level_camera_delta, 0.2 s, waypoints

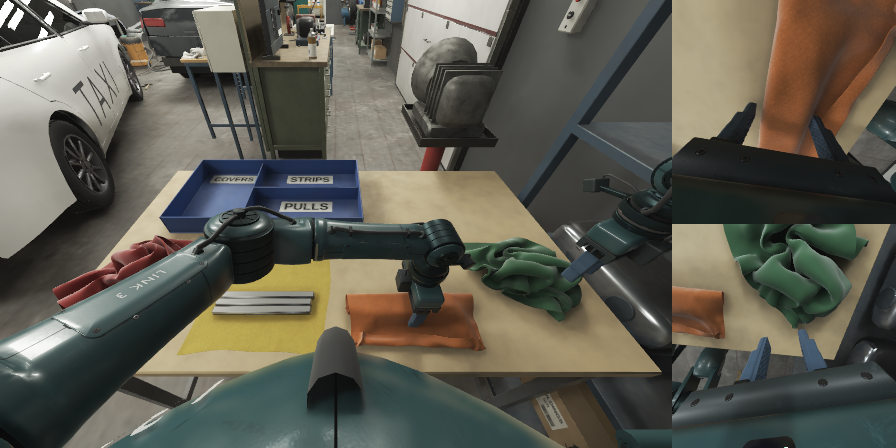R 453 378 257, 0 100 0, 94 0 34, 40. L 164 507 256, -1 100 0, 0 0 -100, 75. Base. Head 0 45. Camera 528, 0 71 71, 100 0 0

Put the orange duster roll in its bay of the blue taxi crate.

R500500500 L500500500501499500490 B500500500
